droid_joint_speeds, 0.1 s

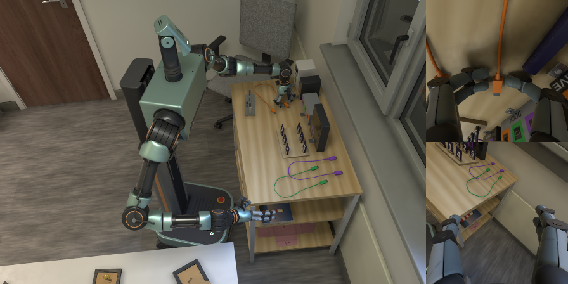R joints -25 46 115 87 -35 8, 446 -246 142, 61 62 -49, 79 -47 38, 126, tips 0 -75 146, 12 74 147, -12 74 147. L joints 12 42 61 51 -77 -161, 462 537 2, 11 -13 -99, 77 64 0, 24, tips 0 21 129, 12 -20 130, -12 -20 131. Torso joints 737. Base. Camera 547 -1024 1558, -21 60 -77, 97 25 -8

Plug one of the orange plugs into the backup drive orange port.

[0.00, 0.00, 0.00, 0.00, 0.00, 0.00, 0.00, 0.000, 0.000, 0.000, 0.000, 0.000, 0.000, 0.000, 0.000, 0.000, 0.00, 0.00, 0.00, 0.00, 0.00, 0.00, 0.86, 0.000, -0.052, -0.001, 0.000, 0.054, -0.005, 0.000, 0.053, -0.001, 0.000, 0.000, 0.000, 0.00]
